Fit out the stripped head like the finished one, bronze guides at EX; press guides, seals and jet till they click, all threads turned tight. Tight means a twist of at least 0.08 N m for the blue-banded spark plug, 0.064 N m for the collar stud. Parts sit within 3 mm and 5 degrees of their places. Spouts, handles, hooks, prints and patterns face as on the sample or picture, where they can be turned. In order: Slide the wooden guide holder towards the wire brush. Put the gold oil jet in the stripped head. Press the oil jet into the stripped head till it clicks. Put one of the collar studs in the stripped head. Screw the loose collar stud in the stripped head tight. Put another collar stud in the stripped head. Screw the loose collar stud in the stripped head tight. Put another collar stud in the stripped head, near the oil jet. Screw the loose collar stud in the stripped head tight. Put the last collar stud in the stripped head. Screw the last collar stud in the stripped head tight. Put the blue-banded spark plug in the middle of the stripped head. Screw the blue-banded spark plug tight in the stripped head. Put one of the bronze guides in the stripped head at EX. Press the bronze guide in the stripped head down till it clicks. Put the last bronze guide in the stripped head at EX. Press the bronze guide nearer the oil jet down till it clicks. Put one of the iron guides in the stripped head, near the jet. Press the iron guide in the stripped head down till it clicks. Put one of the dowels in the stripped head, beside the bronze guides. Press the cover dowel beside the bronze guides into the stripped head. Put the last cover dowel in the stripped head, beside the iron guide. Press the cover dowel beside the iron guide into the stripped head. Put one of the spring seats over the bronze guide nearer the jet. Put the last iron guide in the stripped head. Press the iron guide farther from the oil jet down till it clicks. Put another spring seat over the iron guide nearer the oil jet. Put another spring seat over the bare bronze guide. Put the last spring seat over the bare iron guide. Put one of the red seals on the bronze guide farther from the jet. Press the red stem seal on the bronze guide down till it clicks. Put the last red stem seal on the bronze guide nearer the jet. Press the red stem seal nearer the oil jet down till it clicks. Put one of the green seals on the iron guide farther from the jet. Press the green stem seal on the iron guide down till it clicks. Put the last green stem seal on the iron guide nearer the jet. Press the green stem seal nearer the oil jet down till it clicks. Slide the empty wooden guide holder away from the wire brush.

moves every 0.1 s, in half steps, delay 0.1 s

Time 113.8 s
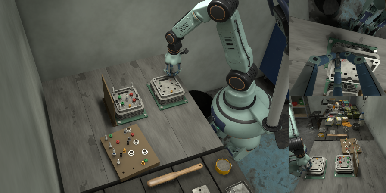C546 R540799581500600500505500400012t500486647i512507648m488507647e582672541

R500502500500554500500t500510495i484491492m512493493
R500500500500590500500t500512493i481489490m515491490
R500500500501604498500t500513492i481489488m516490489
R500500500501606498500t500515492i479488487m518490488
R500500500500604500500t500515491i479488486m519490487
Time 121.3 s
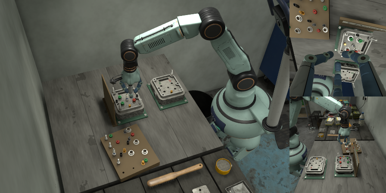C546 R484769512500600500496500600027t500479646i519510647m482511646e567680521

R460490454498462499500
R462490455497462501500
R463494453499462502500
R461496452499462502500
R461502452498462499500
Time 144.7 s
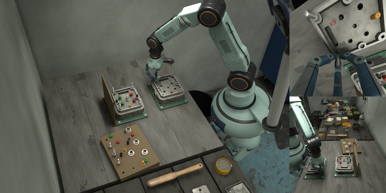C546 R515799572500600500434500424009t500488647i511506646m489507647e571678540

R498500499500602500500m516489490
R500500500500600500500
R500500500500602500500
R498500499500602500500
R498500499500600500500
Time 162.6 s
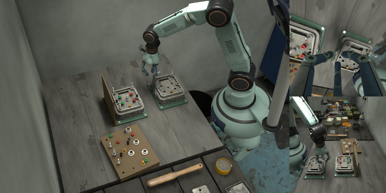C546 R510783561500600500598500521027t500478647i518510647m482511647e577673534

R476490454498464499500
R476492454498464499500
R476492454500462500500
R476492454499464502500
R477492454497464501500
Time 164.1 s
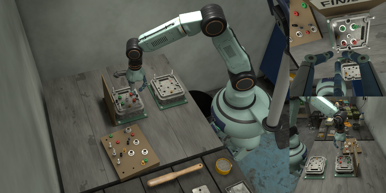C546 R490775522500600500527500596027t500478647i518510647m482511647e569678524

R476492454498464499500
R476494454500464500500
R476494454500462500500
R477494454500462500500
R477498454499464502500
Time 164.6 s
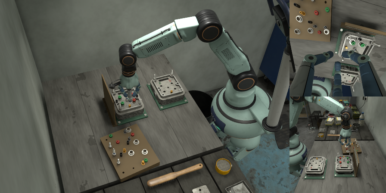C546 R483773509500600500492500600027t500478647i518510647m482511647e564682520

R476500454497464501500
R476502454498462499500
R476506454500462500500
R476510454500464500500
R477514454500464500500
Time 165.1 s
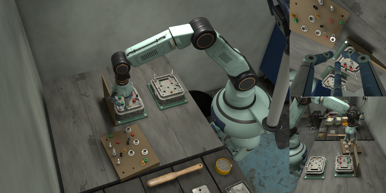C546 R476774496500600500457500590027t500478647i518510647m482511647e558687515

R477516456497464501500
R477518456497462501500
R478522457500462500500
R478524459500462500500
R478524459499464502500
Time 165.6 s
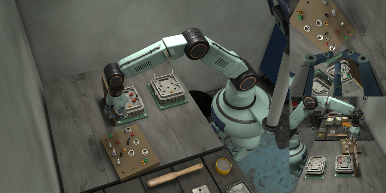C546 R470779484501600500428500569027t500478647i518510647m482511647e551696509

R480526460499464502500
R480526460500462500500
R479528461498462499500
R479530461497464501500
R481532462499464502500
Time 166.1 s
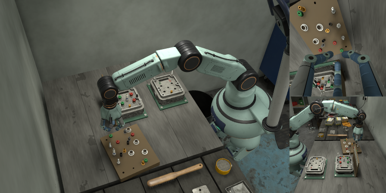C546 R464786473501600500408501540027t500478647i518510647m482511647e544707503

R482534465500462500500
R486534471500462500500
R489534478499466502500
R496520490497480501500
hold
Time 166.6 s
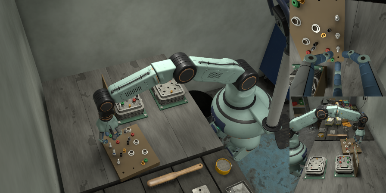C546 R460795465500600500400500507027t500478647i518510647m482511647e539718498

R499500502500500500500
hold
hold
R498518499500514500500
R498540499500526500500
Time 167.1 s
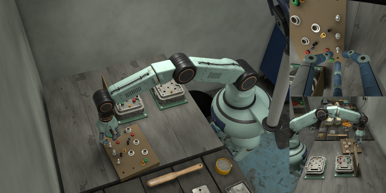C546 R460796465500600500400500508027t500478647i518510647m482511647e539719498

R500556500500520500500
R500558500
R500544500
R502530501
R502516501
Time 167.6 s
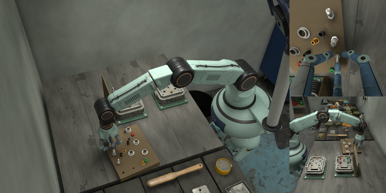C546 R460809465500600500402500519027t500478647i518510647m482511647e537724497

hold
hold
Rt500505500i496498500m505497500
hold
Rt500505500i496498500
Rt500505500i496498500m505497500
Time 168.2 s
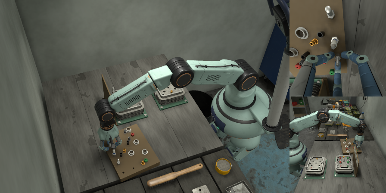C546 R460810465500600500402500519019t500483647i516509647m485509647e537724497

Rt500505500i496498500m505497500
Rt500505500i496497500m505497500
Rt500501500i495497500m501499500
Rt500503498i496498498m505497497
Rt500508496i490495494m511494493
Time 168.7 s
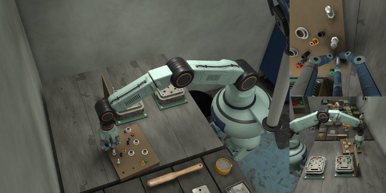C546 R460810465500600500402500519011t500486647i512507648m488507648e537724497

Rt500510495i489494493m514492492
Ri489494493m513493493
Rm512493493
hold
hold
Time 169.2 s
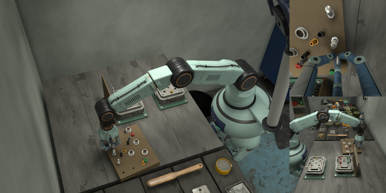C546 R460810465500600500402500519009t500487646i511506646m490506647e537724497

R498482499
R501464503500498500500
R513446512500484500500
R525438523500470500500
R541442538500466500500t500510495
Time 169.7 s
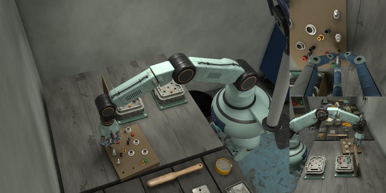C546 R462801467500600500401500510009t500487646i511506646m490506647e539719498

R553458549500464500500t500509495
R559472556500464500500t500510495
R562482559501464498500t500511494i487492492m514491491
R564490560501464498500t500512494i486491491m516490490
R564496560501464498500i485491491
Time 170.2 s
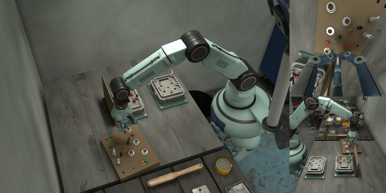C546 R477793481500600500403500476009t500488646i511506646m490506647e551697506

R563498562501464498500
R564498560500464500500
R564500560500464500500
R564500560501464498500
R562500559501466498500
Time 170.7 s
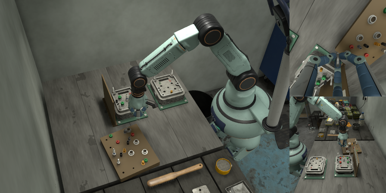C546 R495792498499600500417499444009t500488646i511506646m490506647e564683514

R564500560501464498500
R564500560501464498500
R564500560500464500500
R562500559500464500500
R562498559503464499500
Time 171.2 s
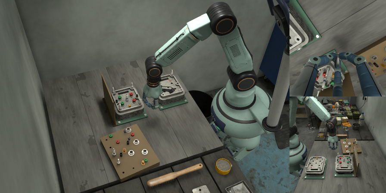C546 R513793515499600499441499420009t500488646i511506646m490506647e577674521

R562500559503464499500
R564500560500464500500
R564500560500464500500t500511495i487493493m514491492
R564500560501464498500t500512494i486492491m515490490
R562500559501464498500i485491491m516490490
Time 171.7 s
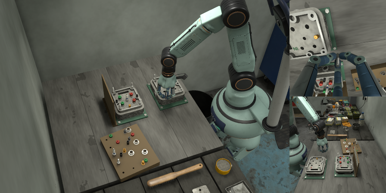C546 R531793532499600499471499404009t500488646i511506646m490506647e590669525

R563500558501464498500
R564504560502464501500
R561506559502464501500
R549512545501464498500
R533516530501466498500
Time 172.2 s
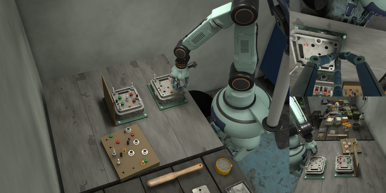C546 R548794548499600499505500400008t500488646i511506646m490506647e599666526

R517512517503478499500t500511495i487493493m513491492
Rt500509495i490494494m511493493
hold
hold
Rt500509496
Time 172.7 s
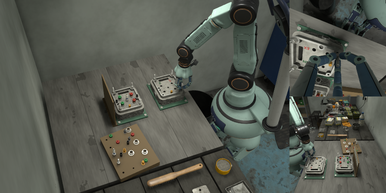C546 R551796551500600500518500402009t500487646i511506646m490506647e599666526

hold
R500502500499500502500
R500504500500500504500
R500506500
R500506500
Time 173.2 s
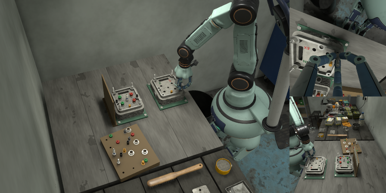C546 R551797551498600501518501402009t500487646i511506646m490506646e599666526

R500506500
R500506500
R500506500
R500506500
hold
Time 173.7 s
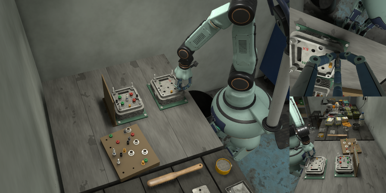C546 R551798551498600501518501402009t500487646i511506646m490506646e598666527

Rt500510495i489494494m512492493
Rt500511494i487493493m513491492
Rt500513494i486492492m515490491
R500502500500502500500t500513493i485491491m516490490
R500502500499512497500
R500502500499530497500
R500502500499560497500
R500502500499590497500
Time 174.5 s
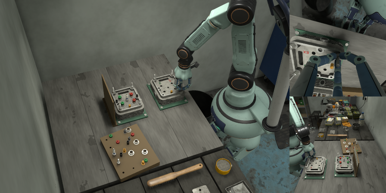C546 R551799551499600500501500400008t500488646i511506646m490506646e597666527

R500502500501602498500
R501502498501606498500
R501502498500606500500
R500502500500604500500
R500502500500606500500
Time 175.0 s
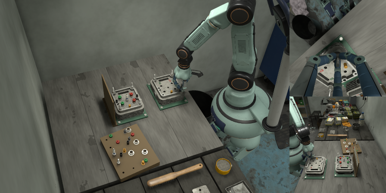C546 R551799551500600500419500442008t500488646i511506646m490505646e597667527

R501502498501606498500
R499502497501606498500
R499502497500604500500
R501500498500606500500
R500500500500606500500
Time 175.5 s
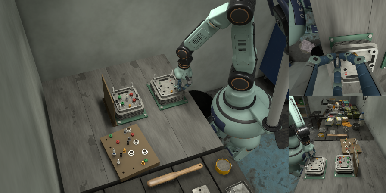C546 R551799551500600500407500536008t500488646i511506646m489505646e596667527

R498502499500604500500
R499502497500606500500
R499500497500606500500
R498500499501604498500
R498502499501604498500
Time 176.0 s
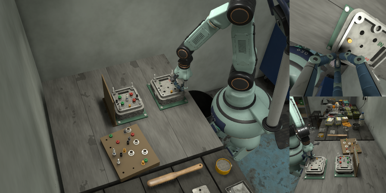C546 R551799551500600500480500598008t500488646i511506646m490506646e597667527

R498500499502604501500
R498500499502604501500
R498500499500604500500
R498500499500604500500
R498500499500604500500
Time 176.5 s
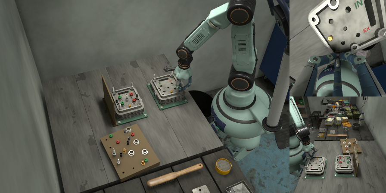C546 R551799551500600500571500570008t500488646i511506646m490506646e596667527

R498500499502604501500
R498500499503600499500t500509496i489493494m512491493
R498500499500582500500t500503499i496498498m504497498
R500500500500560500500t500499500i501501500m499501500
R500500500500534500500t500497500i502501500m497501500
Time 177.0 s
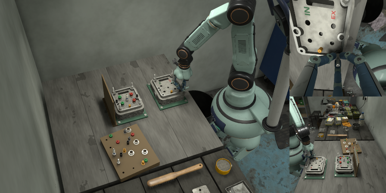C546 R551799551500600500599500490010t500487646i512507646m489506647e597666527

Rt500495500i504502500m496502500
Rt500493500i505504500m493504500
Rt500495500m494503500
Ri503502500m497502500
R500500500500492500500i501500500
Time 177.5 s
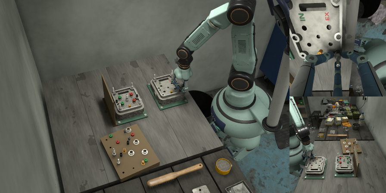C546 R551799551500600500598500480024t500480646i517510647m483510647e597666527

R500500500500456500500
R500500500500420500500
R500500500500402500500
R500500500500398500500
R500500500498398499500
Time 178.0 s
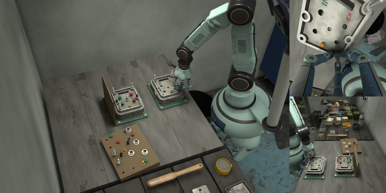C546 R551799551500600500591500540025t500480646i518510647m482510647e597666527

R500500500498400499500
R499500502499398502500
R499500502499398502500
R500500500500400500500
R500500500500398500500
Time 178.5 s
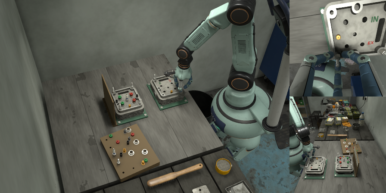C546 R551799551500600500519500598025t500480646i518510647m482510647e596667527

R500500500498398499500
R500500500498400499500
R500500500499398502500
R500500500499398502500
R500500500500400500500
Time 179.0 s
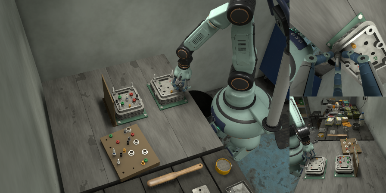C546 R551799551500600500430500571025t500480646i518510647m482510647e596667527

R500500500500398500500
R500500500498398499500
R500500500498400499500
R500500500500400500500
R500500500499398502500
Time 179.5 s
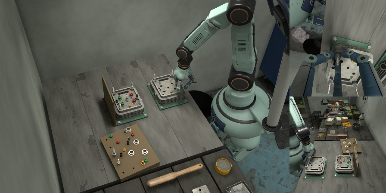C546 R551799551500600500401500483025t500480646i518510647m482510647e596667527

R500500500499398502500
R500500500500400500500
R500500500500398500500
R500500500500398500500
R500500500500400500500
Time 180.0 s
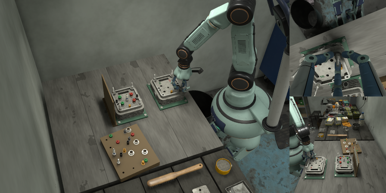C546 R551799551500600500458500409025t500480646i518510647m482510647e596667527

R500500500500402500500t500504500i496498500m505497500
R500500500500418500500
R500500500500440500500t500504500i496498500
R500500500500468500500t500504501i495498500m505497500
Rt500504500i496498500m505497500
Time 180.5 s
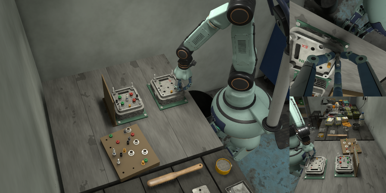C546 R551799551500600500530500405016t500484646i514508647m487508647e596667527

Rt500505500i496497500m505497500
Rt500502499i499499499m502499499
R500500500500508500500t500505497i493496496m508495495
R500502500500542500500t500510495i487493492m514492491
R500500500500580500500t500513493i483490489m517490488
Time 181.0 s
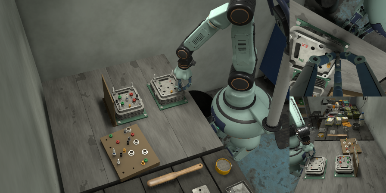C546 R550799551500600500526500403010t500487646i512507647m490506647e596667527

R500500500500598500500i483491490m516490489
R500500500500602500500
R500498500500602500500
R500500500500602500500
R501500498501600498500
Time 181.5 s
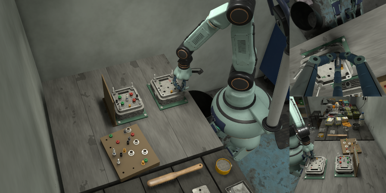C546 R550799551500600500438500422009t500487646i511506646m490506646e596667527

R501498498501600498500
R501498498500602500500
R501500498500602500500
R501500498500600500500
R501498498500602500500
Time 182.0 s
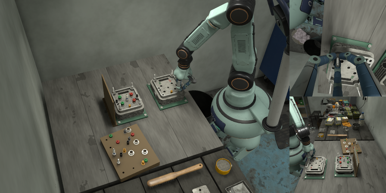C546 R551799551500600500400500506009t500487646i510506646m490505646e596667527

R501498498501602498500
R499500497501602498500
R499500497500602500500
R498498499502602501500
R498498499502602501500
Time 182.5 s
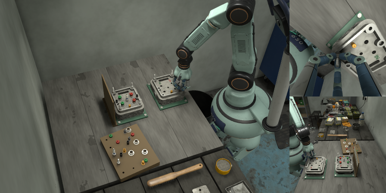C546 R551799551500600500448500586009t500487646i510507646m489506646e596667527

R498500499500602500500
R498500499500602500500
R498498499500602500500
R498498499500600500500i486491491m518492490
R498500499500600500500
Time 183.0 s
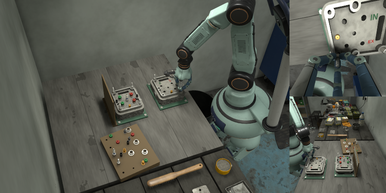C546 R551799551500600500541500591009t500488646i510507646m489506646e596667527

R498500499503602499500
R498500499503602499500
R498500499500602500500
R500500500500600500500t500509496i489492493m513493492
R500500500500582500500t500503499i496497498m505497498
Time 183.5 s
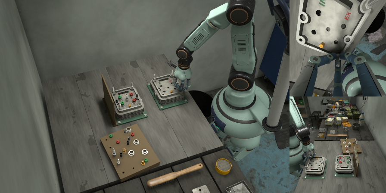C546 R551799551500600500598500518009t500488646i511507646m490506647e596667527

R498500499500560500500t500499500i501501500m499501500
R500500500500532500500t500497500i502502500m497502500
R500500500t500495500i503503500m495502500
R500500500500502500500t500493500i505503500m492503500
Rt500495500m494502500
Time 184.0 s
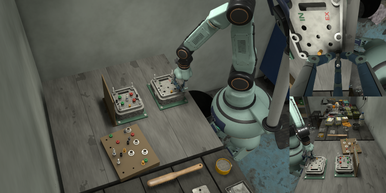C546 R551799551500600500598500481017t500484646i514509646m486509647e596667527

Ri503501500m497501500
R500500500500492500500
R500500500500456500500
R500500500500420500500
R500500500500402500500
